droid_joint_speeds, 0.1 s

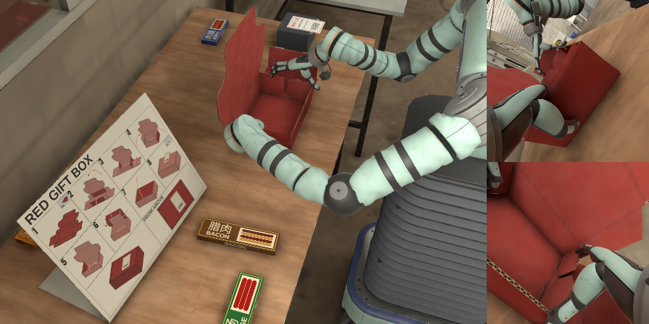R joints 35 11 -25 109 34 -119 75, 518 -109 68, 6 -9 -99, 100 -6 7, 81, tips 13 -32 88, 18 110 89, 4 110 91. L joints 50 37 -33 72 114 -76 -57, 569 130 28, 21 -20 -96, 5 98 -19, 16, tips 14 -28 103, 17 -57 105, 4 -57 105. Torso joints 219. Base. Camera 248 1127 1033, 23 -66 -72, -94 -33 0

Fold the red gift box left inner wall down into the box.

[0.00, 0.00, 0.00, 0.00, 0.00, 0.00, 0.00, 0.00, 0.000, 0.000, 0.000, 0.000, 0.000, 0.000, 0.000, 0.000, 0.000, -0.01, 0.00, 0.03, -0.05, 0.08, -0.03, -0.06, 0.99, 0.000, 0.000, 0.000, 0.000, 0.000, 0.000, 0.000, 0.000, 0.000, 0.000, 0.000, 0.000, 0.00]
